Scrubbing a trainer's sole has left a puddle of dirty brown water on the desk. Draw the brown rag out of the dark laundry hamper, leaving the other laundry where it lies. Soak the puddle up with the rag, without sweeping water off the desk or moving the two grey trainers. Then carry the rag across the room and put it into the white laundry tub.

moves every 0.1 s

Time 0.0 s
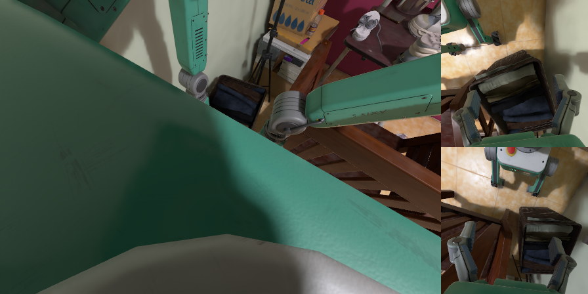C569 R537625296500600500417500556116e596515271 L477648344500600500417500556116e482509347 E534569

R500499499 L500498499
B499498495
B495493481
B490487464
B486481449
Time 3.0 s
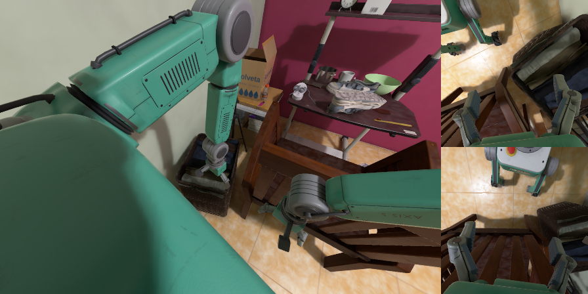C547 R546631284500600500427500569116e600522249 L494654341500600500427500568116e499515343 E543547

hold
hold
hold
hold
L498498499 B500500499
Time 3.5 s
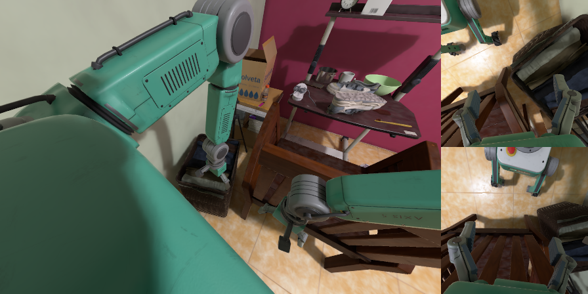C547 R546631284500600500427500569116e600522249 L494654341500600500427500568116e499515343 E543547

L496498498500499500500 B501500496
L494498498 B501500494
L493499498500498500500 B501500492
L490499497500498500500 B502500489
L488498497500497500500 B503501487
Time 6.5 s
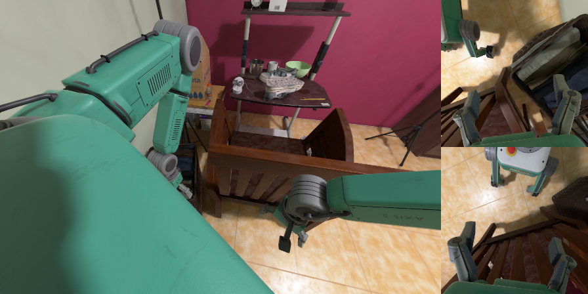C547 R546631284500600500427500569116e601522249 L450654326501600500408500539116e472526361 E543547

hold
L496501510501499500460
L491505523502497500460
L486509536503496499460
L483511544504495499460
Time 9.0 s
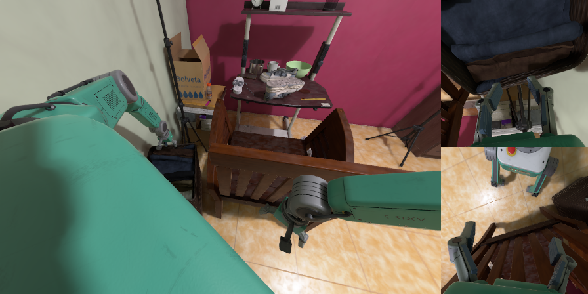C547 R547631283500600500427500569116e602522248 L416680421501596529400500504049e416555361 E543547

hold
hold
hold
hold
L501496498
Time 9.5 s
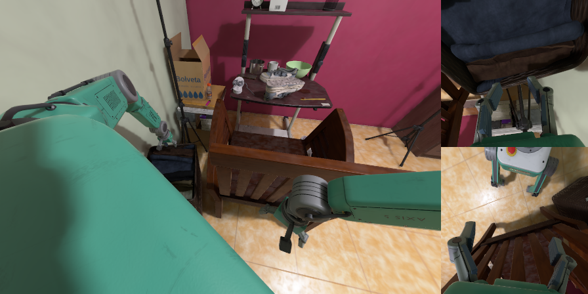C547 R547631283500600500427500569116e602522248 L416680421501596529400500504049e416555361 E543547

L501494497
hold
L501495498
L501497498
hold
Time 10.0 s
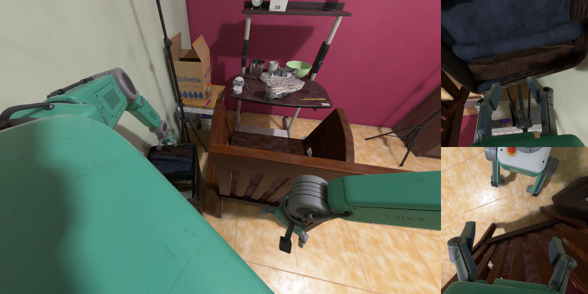C547 R547631283500600500427500569116e602522248 L416679421501596530400500504049e416554361 E543547

hold
R500502499e499505501 L500500498e498508499
R500509499e499512501 L500508498e498515499
R500517499e499520501 L500516498e499523499
R500523499e499525502 L501522499e500529499
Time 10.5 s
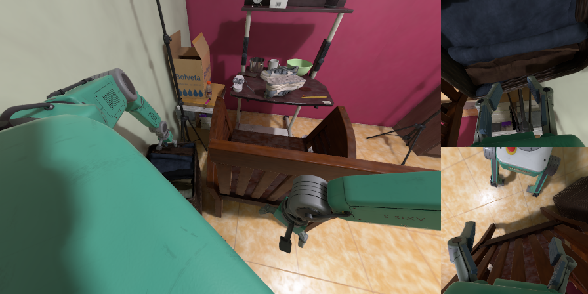C547 R547631284500600500427500569116e601521248 L416680421501596529400500504049e416553361 E543547

R500526499e498528503 L501525499e500532498
R500526498e498527502 L500524499e500531498
R500522498e499524501 L500519499e500526499
R500515499e500520500 L501513499e500520500
R500507499e500512500 L501506498e500512500
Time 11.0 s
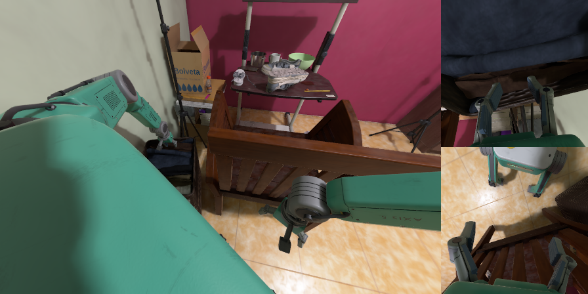C547 R547632283500600500427500569116e601523249 L416680421501596529400500504049e416555361 E543547

Le500506500
hold
hold
hold
L500498499
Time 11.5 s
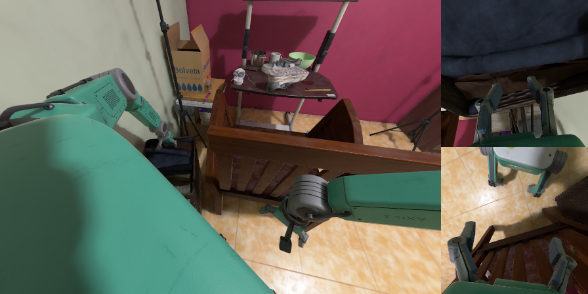C547 R547631283500600500427500569116e602522248 L416679421501596530400500504049e416554361 E543547

L500500500
L500501501
L501502502
L500502502
L500502502
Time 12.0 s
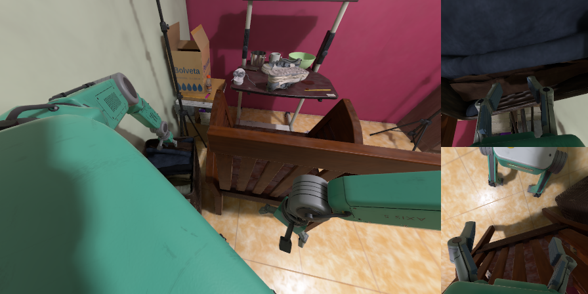C547 R547631283500600500427500569116e602522248 L416682422501596529400500504049e416557360 E543547

L500502501
L501502501
L500502501
L501502501
L500502501
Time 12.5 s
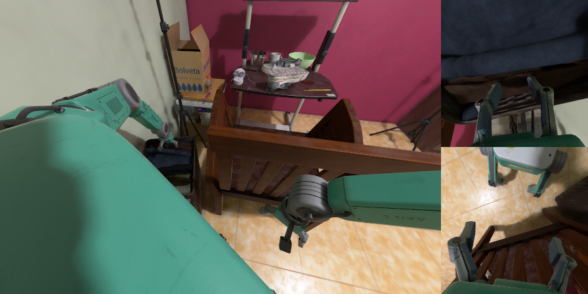C547 R547631283500600500427500569116e602522248 L416684424501596529400500504049e417561360 E543547

L500502500
L500502500
L501503500
L502503500
L501503500
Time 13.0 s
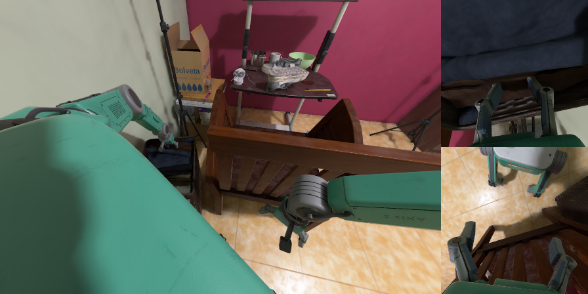C547 R547631283500600500427500569116e602522248 L416687425501596529400500504049e417565359 E543547

L501502500
L500502500
L500502500
L500503500
L501503500
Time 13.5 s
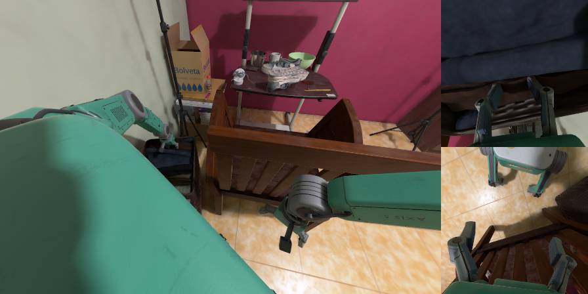C547 R547631284500600500427500569116e601522249 L416689425501596529400500504049e418569358 E543547

L501496499
hold
hold
L500499498
hold
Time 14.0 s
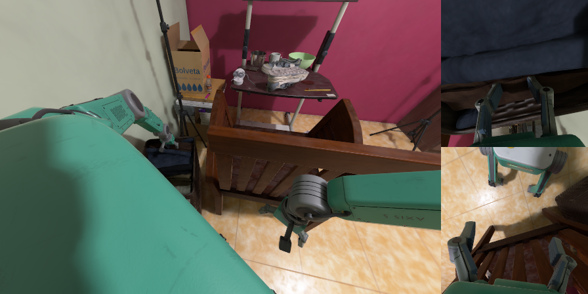C547 R546631284500600500427500569116e601522249 L416689426501596529400500504049e418569358 E543547

hold
L501496498500500500490
L501495498500500500490
L500495498500500500490
L500496498
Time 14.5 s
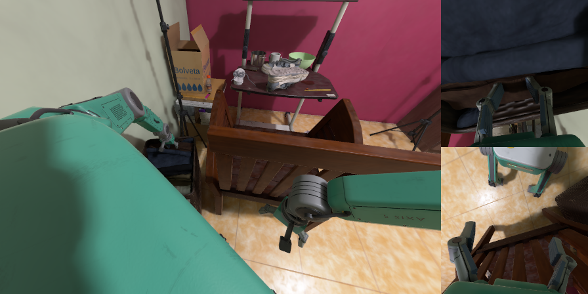C547 R547631284500600500427500569116e601522248 L416688425501596529400500504038e418568358 E543547

L500496498500500500490
L501497499500500500490
L501497499500500500490
L501497498501500500490
L500497498501500500490
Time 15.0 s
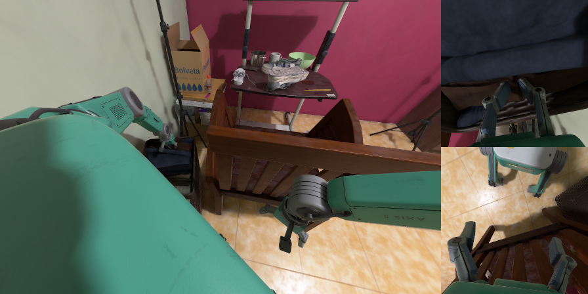C547 R547631283500600500427500569116e601522248 L416688425501596529400500504019e418567358 E543547

L500497499500500500491
L500497499500500500493
L501497498500500500495
hold
hold
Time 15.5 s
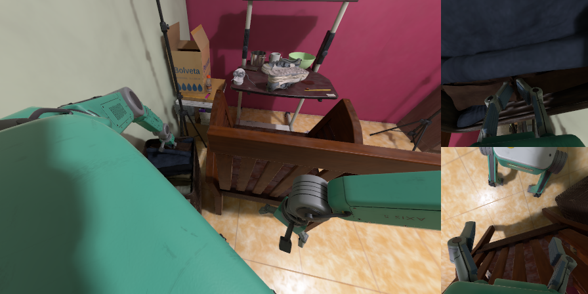C547 R547631283500600500427500569116e602522248 L416688425501596529400500504008e418567358 E543547

L501486498
L501473496
L500464495
L500463493
L500466494
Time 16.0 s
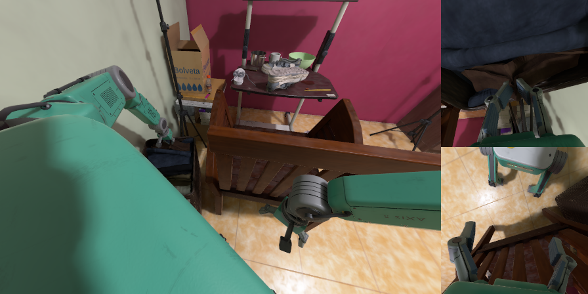C547 R547631283500600500427500569116e602522248 L416676423501596530400500504008e415552361 E543547

L501473495
L500484496
hold
hold
hold
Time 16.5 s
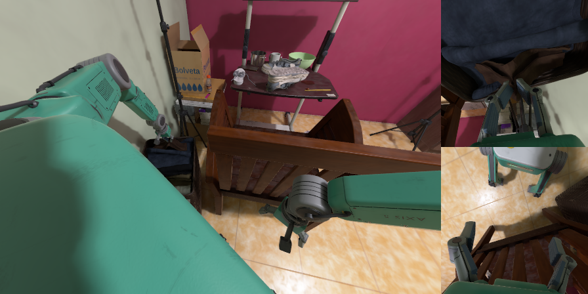C547 R547631283500600500427500569116e602522248 L416670422501596529400500504008e415545362 E543547

hold
L503485499
L504472499
L506458499
L506450498
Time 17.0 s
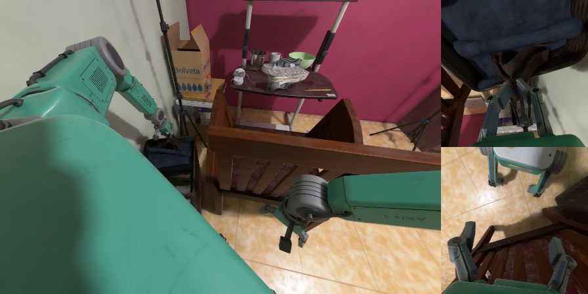C547 R547631283500600500427500569116e602522248 L417661422501596529400500504008e415535362 E543547

L507445499
L507444498
L507444498
L507444498
L507444499
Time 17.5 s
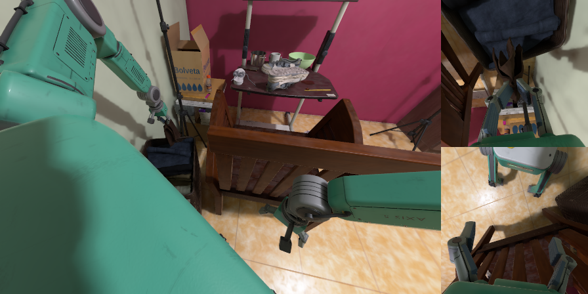C547 R547631283500600500427500569116e602522248 L421630422502596530400500504008e416510358 E543547

L508444499
L510445498e499467484
L511445498
L512446499501500500500
L514446499502500500500
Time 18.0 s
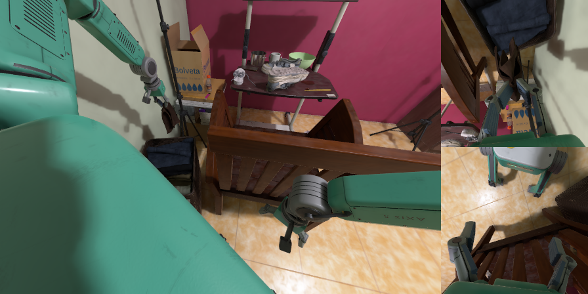C547 R547631283500600500427500569116e602522248 L426602422502595531400500504008e417489348 E543547

L515446498504501500500
L517446499506501500500
L518447498507501500500
L520448498507501499500
L521448499507501499500e505478478
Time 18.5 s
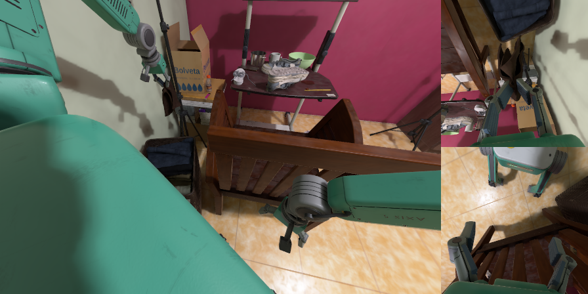C547 R547631284500600500427500569116e601522248 L436575421503591541400500506008e422472335 E543547

L521449499507501499500
L521449498507501500500
L522449498507501500500
L522448498507501499500
L522449498507502499500
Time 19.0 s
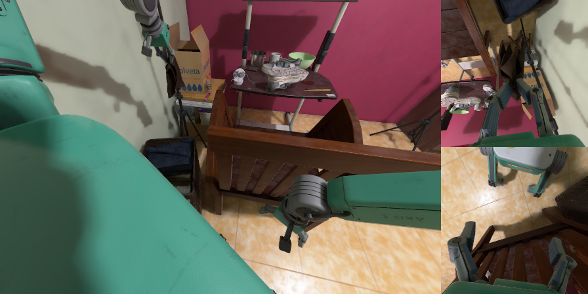C547 R546631284500600500427500569116e601522249 L446551421504586551400500508008e427461321 E543547

L521449498507502499500e520485478
L521449498508501499500e530485478
L522450499508501500500e531488479
L520454498507501500500e526491482
L515464498505501500500e520494488
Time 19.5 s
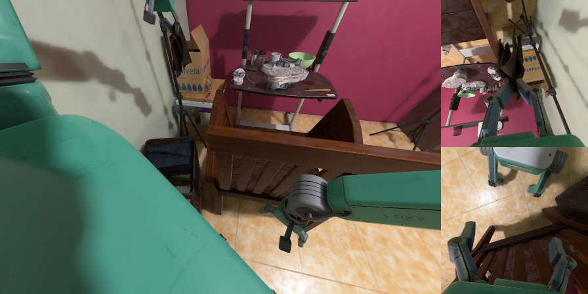C547 R546631284500600500427500569116e601522249 L458524421506578563401500510008e440453308 E543547

L510474499503501499500e513497493
L505487499e506500499
L501495499501500500500e502501502
hold
hold
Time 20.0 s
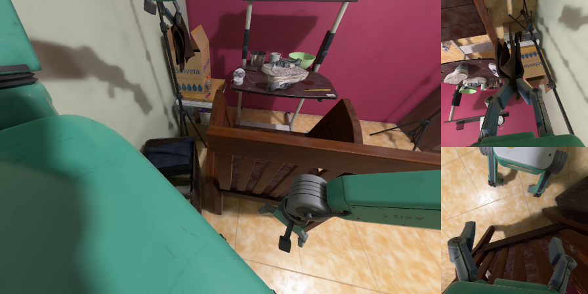C547 R546631284500600500427500569116e601522249 L459520421507576564401500511008e443452305 E543547

hold
hold
L499499498
hold
hold
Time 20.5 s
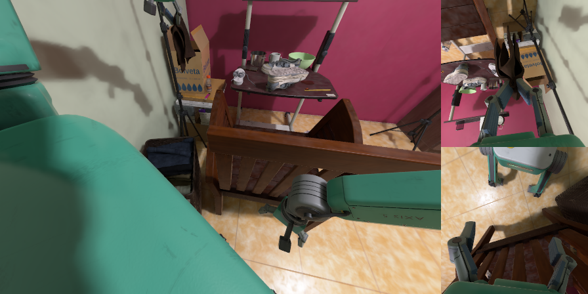C547 R546631284500600500427500569116e601522249 L459520421507576564401500511008e443452305 E543547

hold
hold
hold
hold
hold
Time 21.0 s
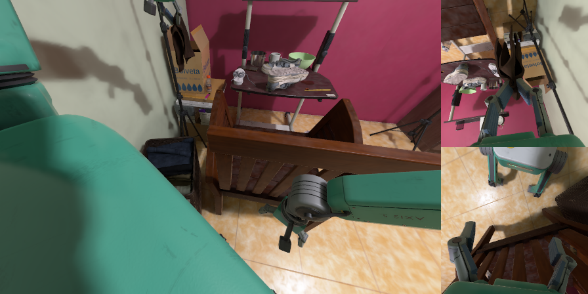C547 R546631284500600500427500569116e601522249 L459520421507576564401500511008e443452305 E543547

hold
hold
E493498
E474494
E447488
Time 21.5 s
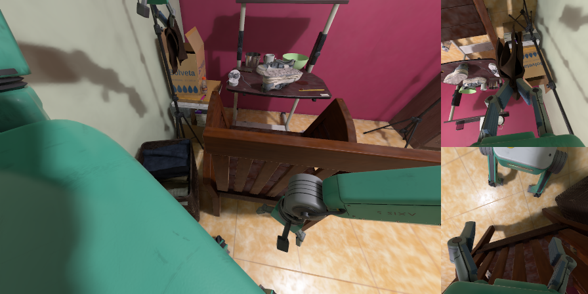C546 R543631286500600500424500565116e600522254 L449520418503576564400500505008e439452302 E540546

E416482
E387475
E362470
L500498498 E344466
E334464
